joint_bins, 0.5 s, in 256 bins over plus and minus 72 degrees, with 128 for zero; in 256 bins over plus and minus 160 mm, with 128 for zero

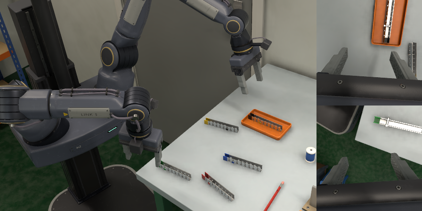R joints -3 58 47 70 -46 88 -72, 498 7 101, -16 2 -99, 81 58 -11, 80. L joints 11 17 -24 92 -5 46 -20, 462 476 110, 27 6 -96, 22 -98 0, 79. Torso joints 478. Camera 1279 -368 945, -69 40 -61, 57 81 -12

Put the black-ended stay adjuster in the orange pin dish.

done
